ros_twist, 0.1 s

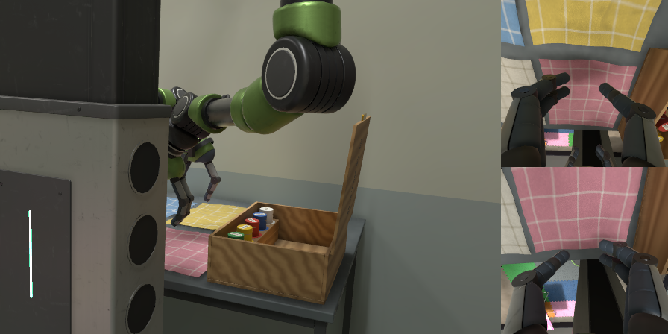R 270 68 909, 5 1 -100, 6 -100 -1, 44, tips 0 -31 145, 12 29 146, -12 30 146. L 470 95 913, -1 0 -100, 0 -100 0, 44, tips 0 31 146, 12 -30 147, -12 -30 147. Base. Camera -559 -438 1200, 92 35 -18, 36 -93 5

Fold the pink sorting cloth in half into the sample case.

right_twist: {linear: {x: 0.007, y: 0.018, z: -0.016}, angular: {x: 0.00, y: 0.00, z: 0.00}}
right_gripper: {position: 0.044}
right_thumb: {thumb_x: 0.000, thumb_y: 0.000, thumb_z: 0.000}
right_index: {index_x: 0.000, index_y: 0.000, index_z: 0.000}
right_middle: {middle_x: 0.000, middle_y: 0.000, middle_z: 0.000}
left_twist: {linear: {x: -0.004, y: -0.012, z: -0.004}, angular: {x: 0.00, y: 0.00, z: 0.00}}
left_gripper: {position: 0.044}
left_thumb: {thumb_x: 0.000, thumb_y: 0.000, thumb_z: 0.000}
left_index: {index_x: 0.000, index_y: 0.000, index_z: 0.000}
left_middle: {middle_x: 0.000, middle_y: 0.000, middle_z: 0.000}
cmd_vel: {linear: {x: 0.000, y: 0.000}, angular: {z: 0.00}}
